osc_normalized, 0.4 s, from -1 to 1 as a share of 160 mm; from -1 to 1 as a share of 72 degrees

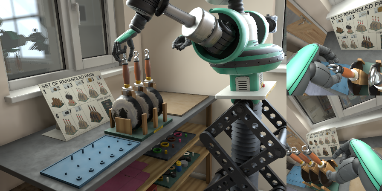R 389 -183 383, 1 88 -47, 100 -2 0, 21, tips 14 22 125, 15 72 126, 6 43 74, -10 40 66, -22 39 59. L 469 200 362, 0 -2 -100, -79 -61 1, 27, tips 15 -26 124, 24 -68 125, 7 -68 125, -10 -41 66, -21 -39 60. Base. Camera -275 1145 490, 55 -80 -25, -83 -56 -6

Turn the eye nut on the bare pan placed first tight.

[0.000, 0.000, 0.000, 0.000, 0.000, 0.000, 0.56, 0.000, 0.000, 0.000, 0.000, 0.000, 0.000, 0.000, 0.000, 0.000, 0.000, 0.000, 0.000, 0.000, 0.000, 0.000, -0.002, -0.002, 0.002, 0.002, 0.003, 0.600, 0.58, -0.003, -0.015, 0.000, 0.000, 0.025, 0.000, 0.003, 0.023, 0.000, 0.000, 0.000, 0.000, 0.000, 0.000, 0.000, 0.000, 0.000, 0.000]
